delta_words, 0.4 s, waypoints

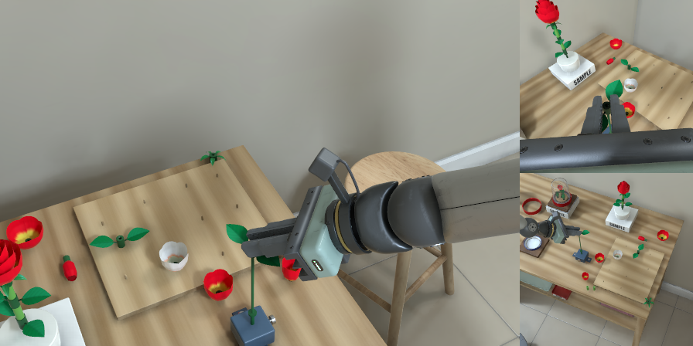R 1 635 534, -80 54 26, 31 0 95, 11. Base. Camera 849, 1 69 72, 100 -1 0

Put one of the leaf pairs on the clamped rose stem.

R down 60 ccw 1 close 2
